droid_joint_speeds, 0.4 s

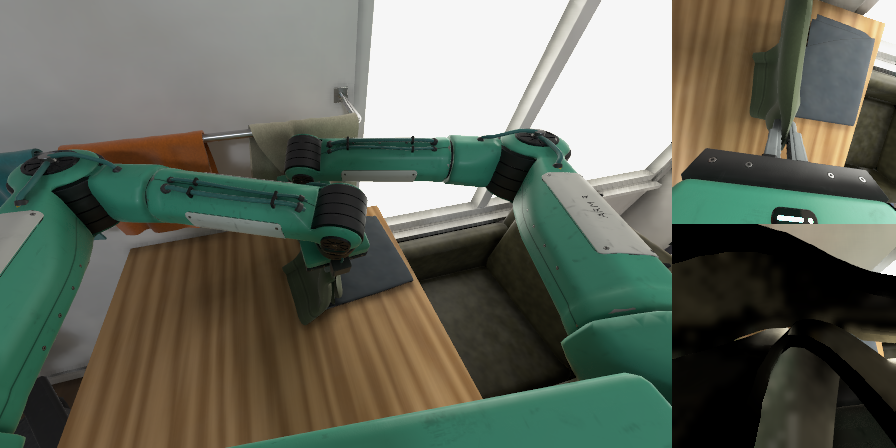R joints 89 21 -93 98 60 -77 70, 660 -4 998, 48 7 -87, 17 -98 2, 11. L joints 90 11 -93 117 72 -94 116, 448 -49 997, 30 3 -95, 17 -99 2, 8. Torso joints 652. Base. Head -9 46. Camera 136 -12 1444, 69 -10 -72, -15 -99 0

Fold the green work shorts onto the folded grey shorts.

[-0.05, 0.07, -0.02, -0.01, 0.00, 0.09, -0.05, 0.95, -0.06, -0.07, -0.06, -0.12, -0.05, 0.05, -0.03, 0.96, 0.021, 0.000, 0.000, 0.000, 0.00, 0.00]
